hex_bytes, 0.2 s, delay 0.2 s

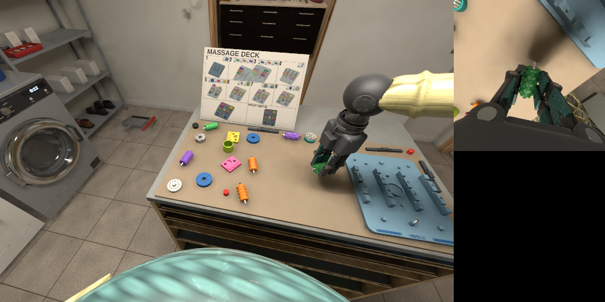R 288 434 352, -1 100 1, 25 1 -97, 28. Camera 537, 0 73 69, 100 0 0

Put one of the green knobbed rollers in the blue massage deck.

A569237FC8028039E3D3C
